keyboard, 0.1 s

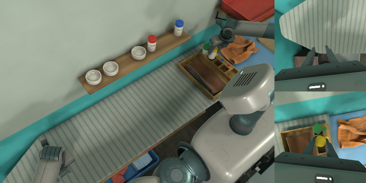R 480 1224 1144, -7 97 25, 96 0 28, 41. L -299 1180 380, -7 99 8, 72 0 69, 45. Base. Camera 1312, 1 82 57, 100 -2 0

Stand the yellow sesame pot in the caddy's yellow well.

R> f2 x4
